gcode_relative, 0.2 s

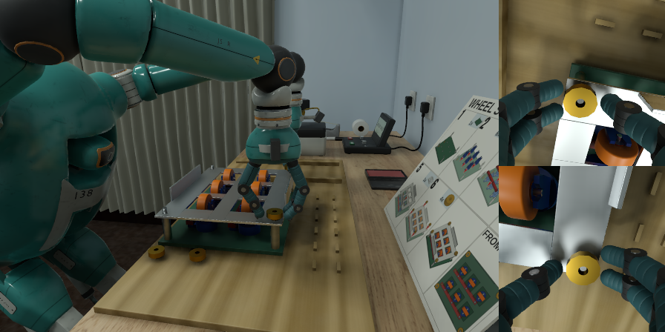R 601 -135 846, -1 0 -100, 97 23 -1, 33, tips 0 -25 145, 12 24 147, -12 24 146. L 603 143 848, 1 0 -100, 16 -99 1, 32, tips 0 25 145, 12 -24 146, -12 -24 146. Base. Camera 680 -649 1083, -22 93 -29, 98 22 -4

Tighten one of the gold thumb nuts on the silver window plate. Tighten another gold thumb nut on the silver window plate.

T1 G91 G1 X0.3 Y-0.8 Z-0.9 A-0.1 B-0.1 C26.0 S32.6
T2 G91 G1 X0.0 Y0.2 Z0.4 A-0.1 B0.0 C25.8 S32.3
